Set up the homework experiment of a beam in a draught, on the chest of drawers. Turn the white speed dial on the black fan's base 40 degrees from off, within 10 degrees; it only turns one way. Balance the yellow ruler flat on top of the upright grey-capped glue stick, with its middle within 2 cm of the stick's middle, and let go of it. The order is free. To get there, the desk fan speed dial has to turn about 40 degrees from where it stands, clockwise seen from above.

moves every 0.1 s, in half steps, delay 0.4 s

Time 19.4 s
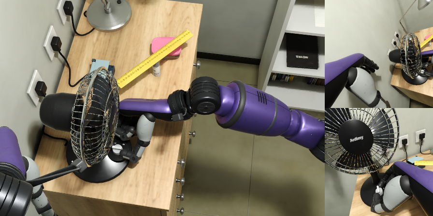C563 R455820383452564440422500563009t530555695i530606697m511576624r483571611l463569600e627826389 L417740336500600500558500418168t526518716i537318718m507317719r478316713l451319680e381741231

R504500494502528500500m500500495r499501495l500501496
R504500494500534500500m500501495r499501495l500501496
R504500494500534500500
R504498494500532498500m500502497r500502498l500502498
R504500492500532498500
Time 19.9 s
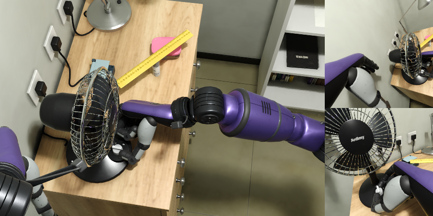C563 R455820384444564448432500573009t530556695i531606698m511576615r483572603l463571593e630828388 L417740336500600500558500418168t526518716i537318718m507317719r478316713l451319680e381741231

R502500492502534498500m500502499r499503499
R502498492502534498500
R502498492500530498500
R502498494500526496500e453506485
R502498494500516496500
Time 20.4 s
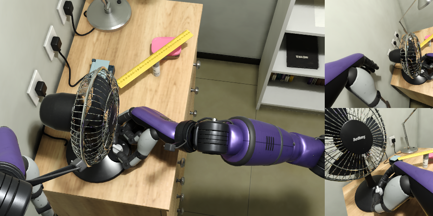C563 R455819384427563474466500594010t530556695i531606698m511578610r483574598l462574589e624839379 L417740336500600500558500418168t526518716i537318718m507317719r478316713l451319680e381741231

R500498496500506498500
R500498496500500498500
Rt501507499i501490496r500501499
Rt501504499i501494497m500500499l500500499
Rt501503500
